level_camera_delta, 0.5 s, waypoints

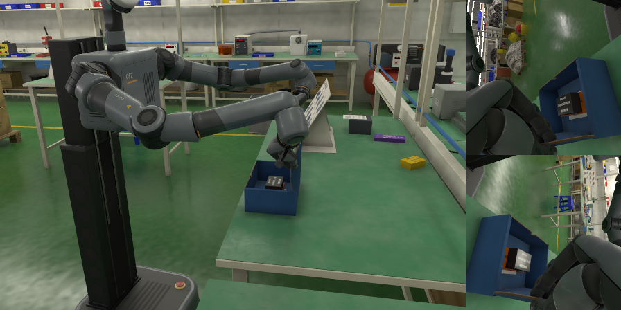R 158 438 1081, 50 76 41, -64 0 77, 1, tips 16 34 123, 23 47 123, 6 54 125, -14 60 120. L 233 437 1413, 28 76 -58, 90 -1 43, 2, tips 17 -33 123, 24 -48 123, 6 -56 125, -14 -64 120. Base. Camera 1413, -1 35 94, 100 2 0

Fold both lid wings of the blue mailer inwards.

R496500503500508501499t503522492i499489495m500490495r500499500 L496499499500492500498t503479492i499512495m500510495r500503500 B500500500
